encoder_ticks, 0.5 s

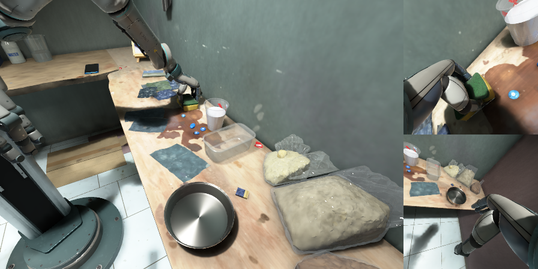R joints 166 3 32 114 -27 -24 36, 492 22 260, 0 0 -100, 91 42 0, 93, tips 15 -10 122, 21 103 119, 4 105 123, -13 105 119, -28 101 98. L joints 117 10 -50 107 -58 34 74, 393 595 21, -1 0 -100, -60 -80 0, 46, tips 17 -13 123, 21 -75 123, 4 -73 123, -13 -69 119, -28 -70 108. Torso joints 711. Camera 823 6 422, -42 66 -62, 84 54 2
3936,2084,2408,3350,1735,1776,2461,93,15,-10,122,21,103,119,4,105,123,-13,105,119,-28,101,98,3380,2165,1475,3271,1391,2429,2890,46,17,-13,123,21,-75,123,4,-73,123,-13,-69,119,-28,-70,108,711

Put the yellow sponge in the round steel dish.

3936,2083,2409,3349,1736,1775,2461,93,15,-10,122,21,103,119,4,105,123,-13,105,119,-28,101,98,3376,2128,1462,3360,1445,2501,2810,31,15,-19,122,21,-74,123,4,-71,122,-13,-67,119,-28,-70,108,711
